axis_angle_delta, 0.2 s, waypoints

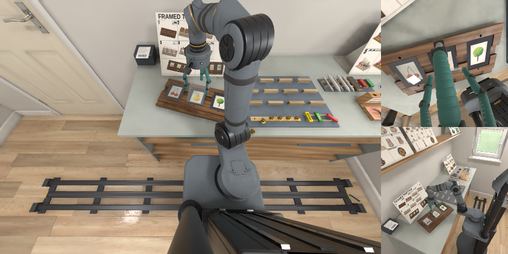R 503 143 71, -2 -7 -100, 25 -97 6, 105. Base. Camera 4 171 564, 47 1 -89, 3 -100 0

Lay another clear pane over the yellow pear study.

position: 0.1 0.2 -0.2; rotation: 1.00 0.03 0.00 1.0; gripper: 10.2
base: 0.0 0.0 0.0
